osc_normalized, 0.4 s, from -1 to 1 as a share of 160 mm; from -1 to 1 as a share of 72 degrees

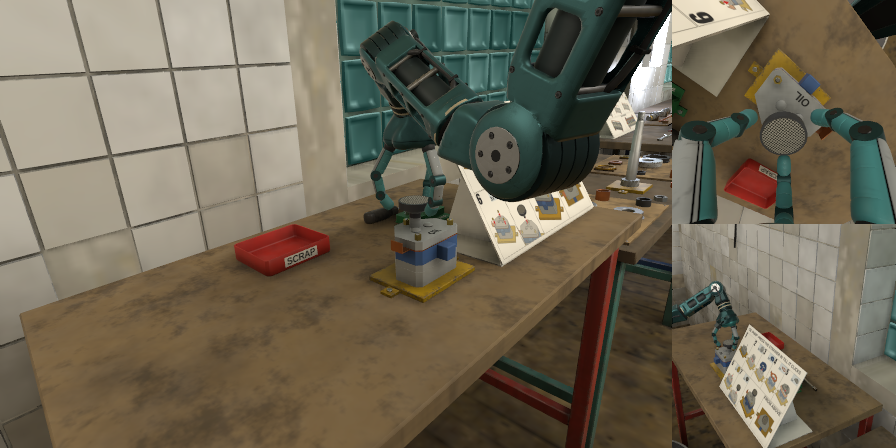R 455 -145 139, 0 0 -100, -23 97 0, 72, tips 0 -44 153, 38 22 153, -38 22 153. Base. Camera 4 360 346, 76 -56 -34, -61 -79 -8

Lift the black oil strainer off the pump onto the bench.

[0.000, 0.000, 0.000, 0.000, 0.000, 0.000, 0.18, 0.000, 0.031, 0.004, -0.034, -0.018, 0.000, 0.034, -0.018, 0.000, 0.000, 0.000, 0.000]
